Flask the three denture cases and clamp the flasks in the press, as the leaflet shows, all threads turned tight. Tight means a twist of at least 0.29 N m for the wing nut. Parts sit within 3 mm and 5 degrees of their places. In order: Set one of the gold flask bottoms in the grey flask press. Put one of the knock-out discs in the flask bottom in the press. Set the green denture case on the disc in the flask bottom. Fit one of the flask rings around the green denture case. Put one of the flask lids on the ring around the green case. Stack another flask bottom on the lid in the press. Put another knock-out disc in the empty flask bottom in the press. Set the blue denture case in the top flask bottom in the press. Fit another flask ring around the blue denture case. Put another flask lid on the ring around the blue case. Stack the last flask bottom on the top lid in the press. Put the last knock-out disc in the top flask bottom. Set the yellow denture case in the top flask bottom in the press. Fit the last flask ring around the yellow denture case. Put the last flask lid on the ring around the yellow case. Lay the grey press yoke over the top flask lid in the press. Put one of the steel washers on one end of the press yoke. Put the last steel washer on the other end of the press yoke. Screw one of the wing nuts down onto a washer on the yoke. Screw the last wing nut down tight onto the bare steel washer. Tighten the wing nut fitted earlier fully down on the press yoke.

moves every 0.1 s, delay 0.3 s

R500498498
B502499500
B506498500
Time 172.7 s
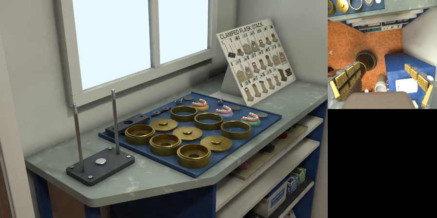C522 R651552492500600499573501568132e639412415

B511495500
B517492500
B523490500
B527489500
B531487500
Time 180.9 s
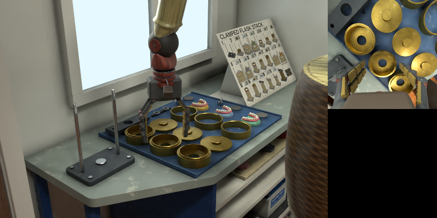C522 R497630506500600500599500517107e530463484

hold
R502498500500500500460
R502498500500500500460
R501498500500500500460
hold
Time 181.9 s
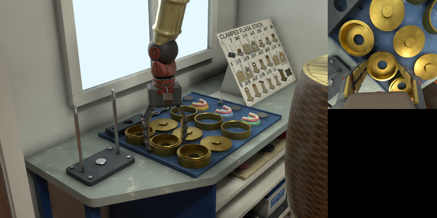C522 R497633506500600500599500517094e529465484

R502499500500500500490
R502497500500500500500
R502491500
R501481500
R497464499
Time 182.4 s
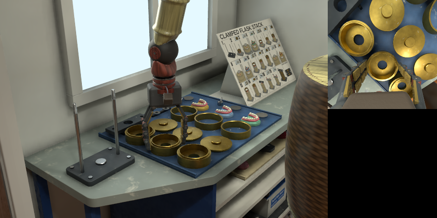C522 R497633506500600500599500516093e529465484

R495452497
R492444495
R488442493
R485443493
R485446493
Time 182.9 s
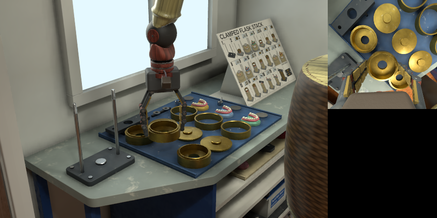C522 R495616505500600500599500516093e534451479

R484446493
R484445492
R482445491
R479449489
R470461484
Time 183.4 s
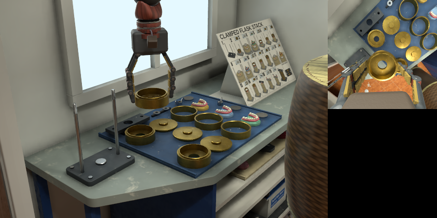C522 R486588501501600500599499516093e542434469

R460474480
R454487477
R453495477
R459506478
R466515482
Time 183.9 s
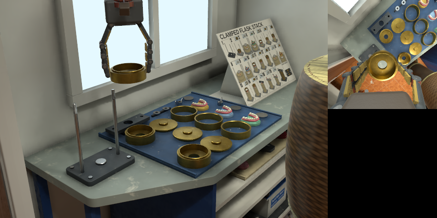C522 R467572492501600500599499516093e539431461

R481530489
R493541496
R501549500
R502549501
R502550501
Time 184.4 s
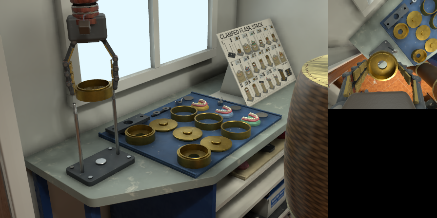C522 R451587485501600500599499516093e525445459

R502549500
R502547500
R502542501
R503531501
R503518501
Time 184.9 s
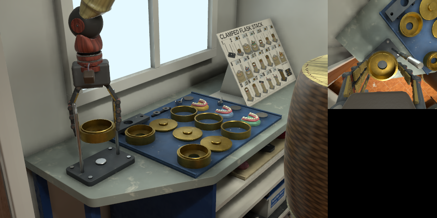C522 R451615485501600500599499516093e515464463

R502505501
hold
hold
Re494505503
hold
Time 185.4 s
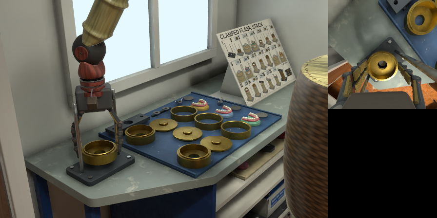C522 R452626485501600500599499516093e512472464

hold
hold
hold
hold
hold
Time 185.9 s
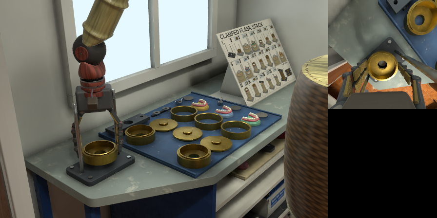C522 R452627485501600500599499516093e512472464

R501500500
R501505501500500501500
R502506500
R502503500
R502502500
R502501500
R501499500
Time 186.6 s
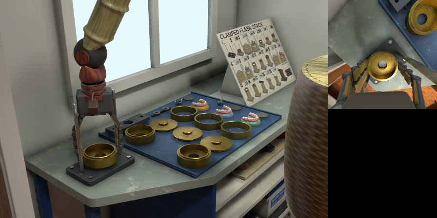C522 R452630485500600500599500516093e511474464

hold
hold
R501499500500500501510
hold
hold
hold
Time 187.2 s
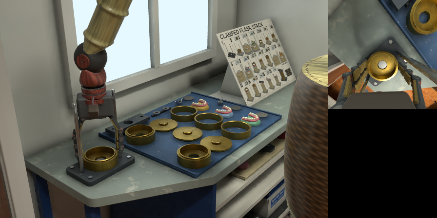C522 R452632485500600500599500516093e511476464

hold
hold
hold
hold
R503496500
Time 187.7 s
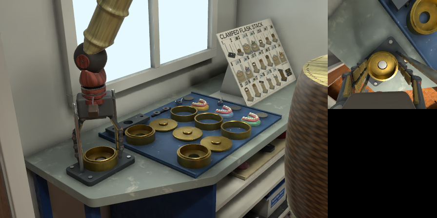C522 R451632485500600500599500516099e511476465

R503488500
R502478500
R501463500
R502451499
R502444499
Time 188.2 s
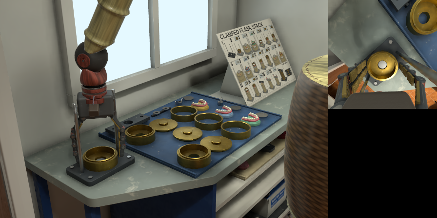C522 R452629485499600500599501516103e512472464

R503443500
R502442500
R501442501499500499460
R503444504499500499460
R507448510500500499460
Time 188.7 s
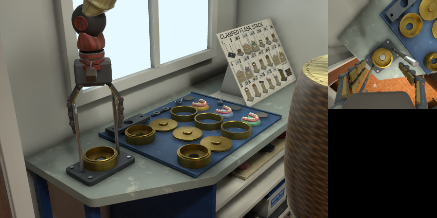C522 R452603485499600500599501516103e521452461

R514461524500501499500
R521478537
R526494547500501499460
R527503550500502499460
R527510548500502500467
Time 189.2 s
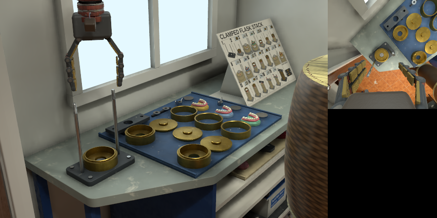C522 R456578492499600500599501516099e532438463

R526514546
R526516546501501500500
R526517546501502500500
R526517546501502500500
R527518546501502500500
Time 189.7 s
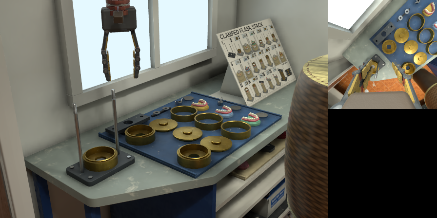C522 R470583517499600499599501513056e537442478

R526518547
R526518546501502500500
R526517546
R526517546501502500500
R526518546
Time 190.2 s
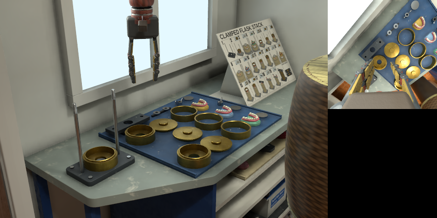C522 R484593542499600499599501510054e541450493

R526518546501502500500
R525517546
R525517546501501500500
R526518546501502500500
R526518545
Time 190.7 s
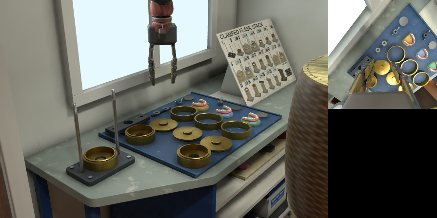C522 R498604567500600499600501506054e548462509

R525517546501501500500
R525517545501501500500
R524518543501502500500
R521519538
R514517525
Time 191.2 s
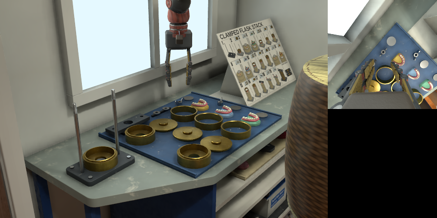C522 R512614592500600499600500504054e555479523

R507514512
R502506503
hold
hold
hold
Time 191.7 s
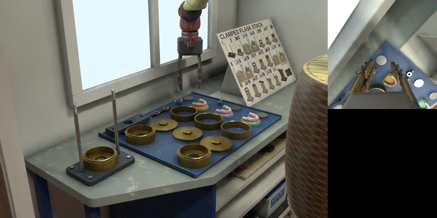C522 R521624607500600499600500503054e560493529

R500499499
hold
hold
hold
hold
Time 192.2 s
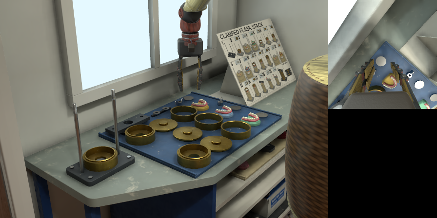C522 R521625607500600500600500503054e560493529

hold
hold
hold
R499498497
hold
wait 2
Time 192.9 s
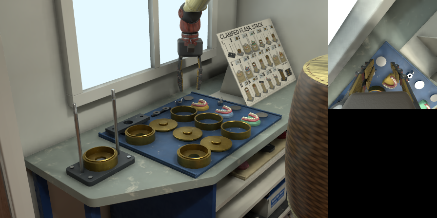C522 R521625607500600500600500503054e559493529

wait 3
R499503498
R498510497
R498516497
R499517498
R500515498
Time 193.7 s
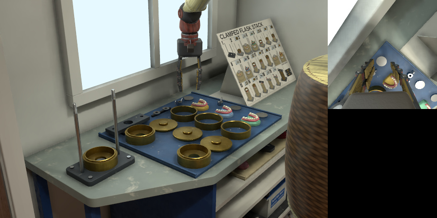C522 R520626606500600499600500503054e559495529

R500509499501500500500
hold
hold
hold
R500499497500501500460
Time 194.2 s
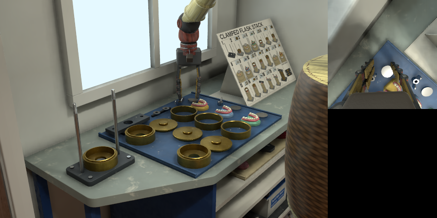C522 R520634606500600500600500503054e558501530

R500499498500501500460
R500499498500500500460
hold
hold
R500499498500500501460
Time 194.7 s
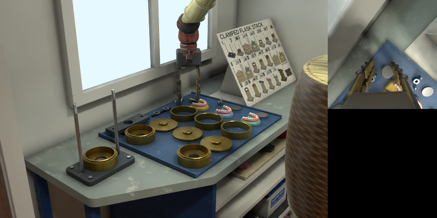C522 R520634606500600500600500502054e558502530

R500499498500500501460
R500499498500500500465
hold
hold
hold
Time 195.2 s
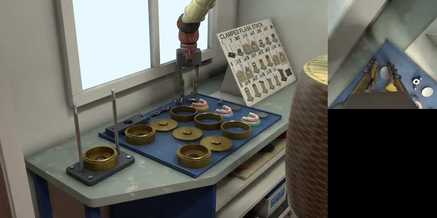C522 R520634606500600500600500502021e558502530

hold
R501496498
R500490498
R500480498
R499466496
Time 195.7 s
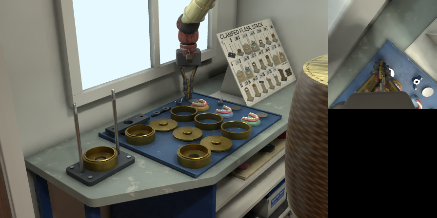C522 R520634606500600500600500502000e558501530

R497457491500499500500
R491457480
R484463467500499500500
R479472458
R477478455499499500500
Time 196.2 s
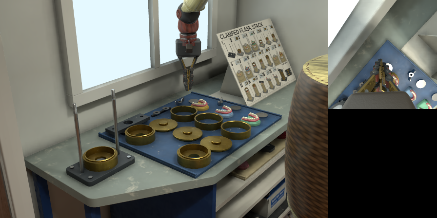C522 R519620604500600500600500503000e558485526

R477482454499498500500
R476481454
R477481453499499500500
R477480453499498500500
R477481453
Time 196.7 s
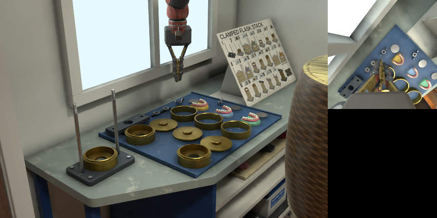C522 R506607582500600501600500505000e551466513

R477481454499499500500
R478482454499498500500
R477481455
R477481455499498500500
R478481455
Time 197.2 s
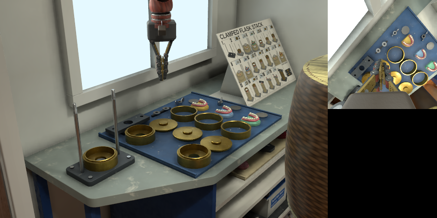C522 R493597558500600501600500508000e544454498

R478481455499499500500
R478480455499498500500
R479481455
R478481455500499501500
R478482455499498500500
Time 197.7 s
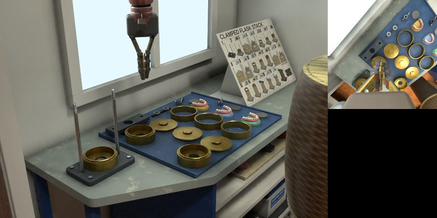C522 R479588534500600500599500511000e539445483

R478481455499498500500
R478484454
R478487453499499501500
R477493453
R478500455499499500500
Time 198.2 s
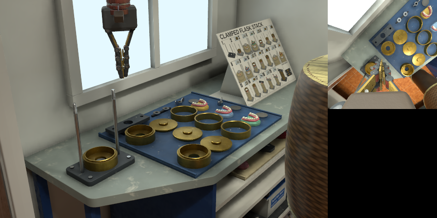C522 R465579509500600501599500514000e535439469

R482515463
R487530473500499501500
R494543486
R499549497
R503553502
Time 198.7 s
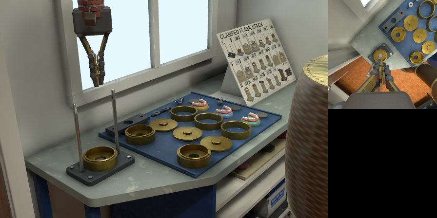C522 R452581487501600501599499515000e527443459

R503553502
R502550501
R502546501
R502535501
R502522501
